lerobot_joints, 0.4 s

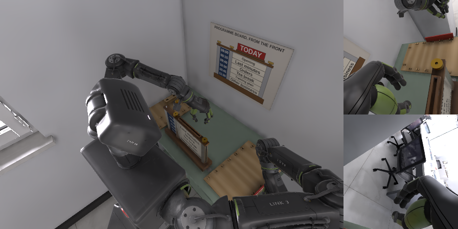R joints 102 45 -129 105 -82 104 -23, 334 -330 139, -38 5 -92, -32 -95 8, 13, tips 15 33 124, 24 61 125, 6 60 125, -10 40 66, -21 39 60. L joints 109 46 -107 123 84 -46 26, 410 66 265, 0 0 -100, -56 83 0, 29, tips 15 -25 124, 24 -69 125, 6 -69 125, -10 -40 66, -22 -39 60. Torso joints 427. Base. Camera -33 -295 939, 41 54 -73, 70 -70 -12
{"right_j1.pos": 102.0, "right_j2.pos": 45.1, "right_j3.pos": -129.2, "right_j4.pos": 105.0, "right_j5.pos": -82.1, "right_j6.pos": 104.2, "right_j7.pos": -22.5, "right_grip.pos": 13, "right_thumb_x.pos": 15.1, "right_thumb_y.pos": 32.9, "right_thumb_z.pos": 124.1, "right_index_x.pos": 23.8, "right_index_y.pos": 60.9, "right_index_z.pos": 125.1, "right_middle_x.pos": 6.2, "right_middle_y.pos": 60.4, "right_middle_z.pos": 125.5, "right_ring_x.pos": -9.8, "right_ring_y.pos": 40.1, "right_ring_z.pos": 66.2, "right_little_x.pos": -21.5, "right_little_y.pos": 39.2, "right_little_z.pos": 60.0, "left_j1.pos": 109.1, "left_j2.pos": 45.9, "left_j3.pos": -106.8, "left_j4.pos": 122.9, "left_j5.pos": 84.1, "left_j6.pos": -46.2, "left_j7.pos": 25.7, "left_grip.pos": 31, "left_thumb_x.pos": 15.5, "left_thumb_y.pos": -24.9, "left_thumb_z.pos": 124.5, "left_index_x.pos": 24.1, "left_index_y.pos": -69.4, "left_index_z.pos": 125.2, "left_middle_x.pos": 6.4, "left_middle_y.pos": -69.0, "left_middle_z.pos": 125.2, "left_ring_x.pos": -9.9, "left_ring_y.pos": -40.3, "left_ring_z.pos": 66.1, "left_little_x.pos": -21.6, "left_little_y.pos": -38.7, "left_little_z.pos": 59.6, "t1.pos": 426.8, "forward.pos": 0.0, "left.pos": 0.0, "turn_left.pos": 0.0}

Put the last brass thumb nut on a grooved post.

{"right_j1.pos": 102.0, "right_j2.pos": 45.1, "right_j3.pos": -129.2, "right_j4.pos": 105.1, "right_j5.pos": -82.1, "right_j6.pos": 104.3, "right_j7.pos": -22.5, "right_grip.pos": 13, "right_thumb_x.pos": 15.2, "right_thumb_y.pos": 32.6, "right_thumb_z.pos": 124.2, "right_index_x.pos": 23.7, "right_index_y.pos": 61.5, "right_index_z.pos": 125.5, "right_middle_x.pos": 6.2, "right_middle_y.pos": 60.6, "right_middle_z.pos": 125.6, "right_ring_x.pos": -9.8, "right_ring_y.pos": 40.2, "right_ring_z.pos": 65.8, "right_little_x.pos": -21.3, "right_little_y.pos": 39.2, "right_little_z.pos": 60.1, "left_j1.pos": 105.8, "left_j2.pos": 54.5, "left_j3.pos": -109.1, "left_j4.pos": 111.3, "left_j5.pos": 86.9, "left_j6.pos": -45.2, "left_j7.pos": 15.3, "left_grip.pos": 38, "left_thumb_x.pos": 15.5, "left_thumb_y.pos": -20.9, "left_thumb_z.pos": 124.5, "left_index_x.pos": 24.0, "left_index_y.pos": -72.3, "left_index_z.pos": 125.2, "left_middle_x.pos": 6.5, "left_middle_y.pos": -72.9, "left_middle_z.pos": 125.2, "left_ring_x.pos": -9.9, "left_ring_y.pos": -40.3, "left_ring_z.pos": 66.2, "left_little_x.pos": -21.5, "left_little_y.pos": -39.1, "left_little_z.pos": 59.5, "t1.pos": 426.6, "forward.pos": -0.1, "left.pos": -0.2, "turn_left.pos": 0.0}
